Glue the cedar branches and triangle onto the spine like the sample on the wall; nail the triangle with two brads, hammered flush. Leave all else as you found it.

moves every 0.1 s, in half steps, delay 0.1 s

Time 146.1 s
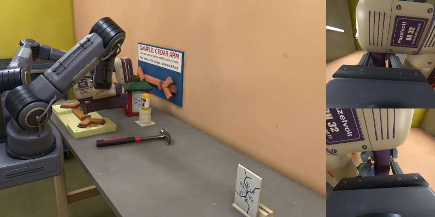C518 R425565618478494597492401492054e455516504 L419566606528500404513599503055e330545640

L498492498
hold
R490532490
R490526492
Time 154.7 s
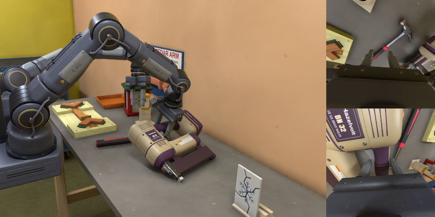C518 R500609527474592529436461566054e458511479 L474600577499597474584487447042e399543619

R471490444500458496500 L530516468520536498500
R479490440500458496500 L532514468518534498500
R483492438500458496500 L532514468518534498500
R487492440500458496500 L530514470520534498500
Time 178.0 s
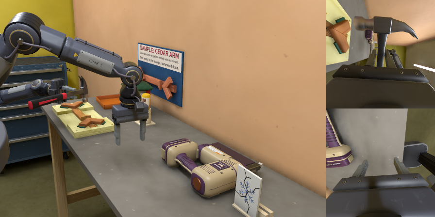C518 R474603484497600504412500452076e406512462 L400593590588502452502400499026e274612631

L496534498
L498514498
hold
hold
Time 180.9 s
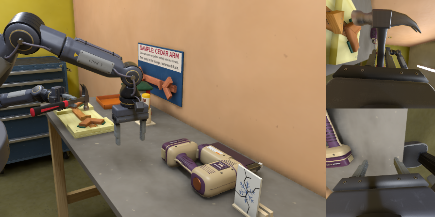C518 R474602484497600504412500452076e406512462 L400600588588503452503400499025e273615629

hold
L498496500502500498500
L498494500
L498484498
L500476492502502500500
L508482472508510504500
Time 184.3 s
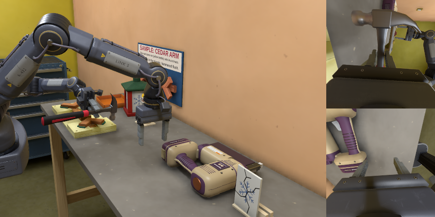C518 R496603484497600504412500452076e425513462 L435603558557534425518406471025e331593640

B552468499
B546472500
B538477500
B528483500
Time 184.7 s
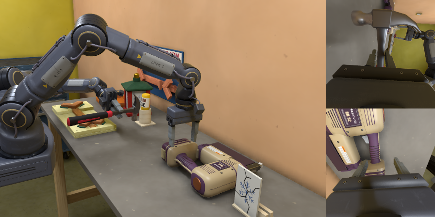C518 R520603484497600504412500452076e449513462 L459603557557535425518406471025e356593640

B514491500
hold
hold
hold
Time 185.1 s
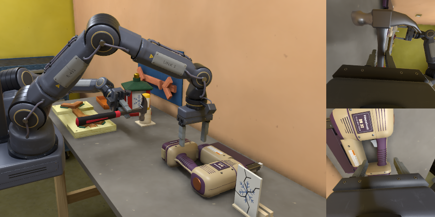C518 R526602484497600504412500452076e458512461 L465603557557534425518406471025e364593640

hold
hold
hold
hold
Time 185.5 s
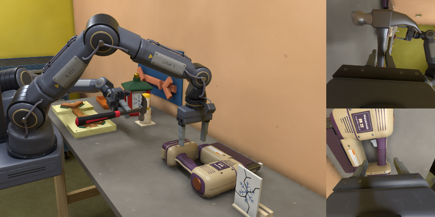C518 R526603484497600504412500452076e458513462 L465603557557534425518406471025e364593639

L496508500
L496524500
L496548502
L498564502
L500568502506500502500
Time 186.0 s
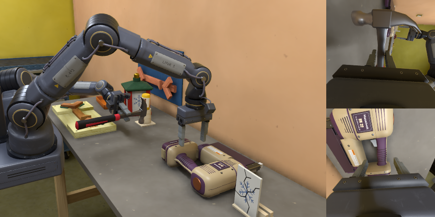C518 R526603484497600504412500452076e458513462 L465608557557534425518406470025e363596639

L502556500512502506500
L504534500522504514500
L506516500528504520500e554424509
L510504502532504520500e562408505
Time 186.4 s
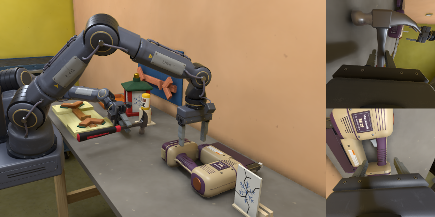C518 R526603484497600504412500452076e458513462 L466621557553543427523410464025e366597638

L510504502532506520500e564416495
L512504502532508518500e564420487
L512506502532508518500e566432477
L514504502532508518500e566434471
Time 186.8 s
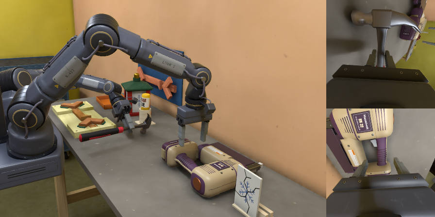C518 R526603484497600504412500452076e458513462 L468623558541566437535425444025e378579638

L514506502532508518500e565442465
L516506502532508516500
L518508504534510517500
L518508502534510515500
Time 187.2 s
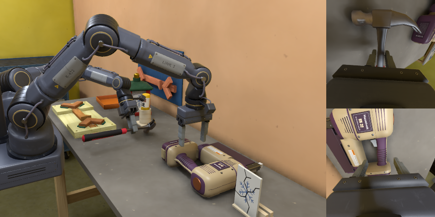C518 R526603484497600504412500452076e458513462 L472625558527584452541445427025e392567631

L518510504534510515500
L520512502534512515500
L522512502534512513500
L524512502534514513500
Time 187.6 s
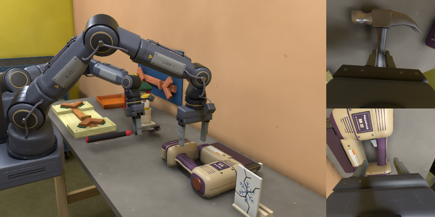C518 R526603484497600504412500452076e458513462 L476628559513595472540469414025e405559619

L526510504534514511500
L528510504534516509500
L528516502530516508520e545510429
L522510502524512506500
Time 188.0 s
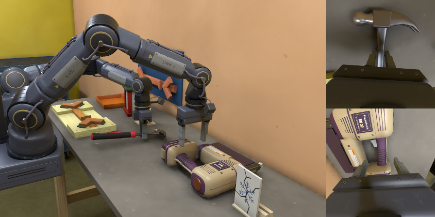C518 R526603484497600504412500452076e458513462 L482631559502600495532494405025e416557604

L514504502516508504500
hold
L500502502502502500500
hold
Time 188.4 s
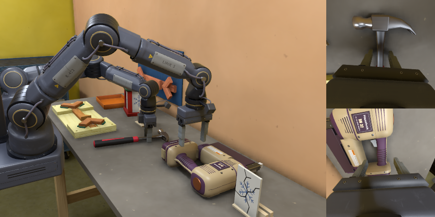C518 R526603484497600504412500452076e458512462 L485633559498600507526507404045e421558595

hold
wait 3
L496496502
L496486500
L496474500
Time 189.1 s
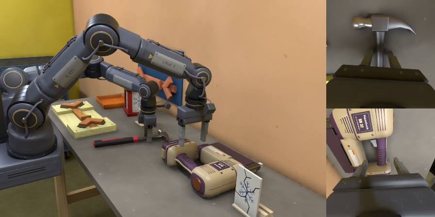C518 R526603484497600504412500452076e458512462 L486633559498600507525507404045e421558595

L496450498
L492428496500500500525
L484406492e488454502
L478402490e486454504
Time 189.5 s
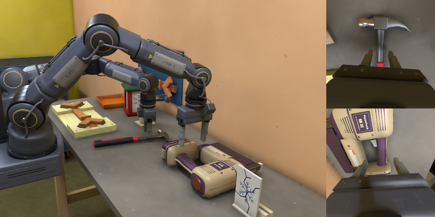C518 R526603484497600504412500452076e458512462 L485624559498600507525507404045e420553595

L474408488e486454502
L474418486e486458500
L478440490
L484462494
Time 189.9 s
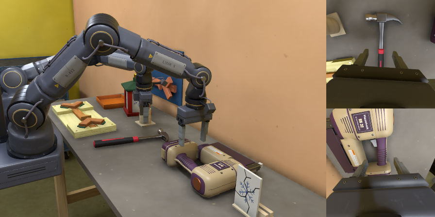C518 R526603484497600504412500452076e458512462 L481606556498600507525507404070e417543596

L492482498
hold
hold
hold
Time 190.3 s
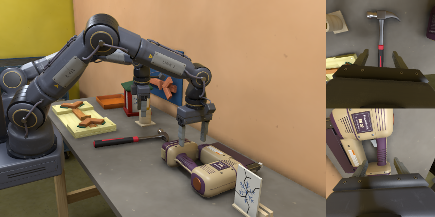C518 R526603484497600504412500452076e458512462 L479601555498600507525508404070e416540596

hold
L496498502
hold
hold
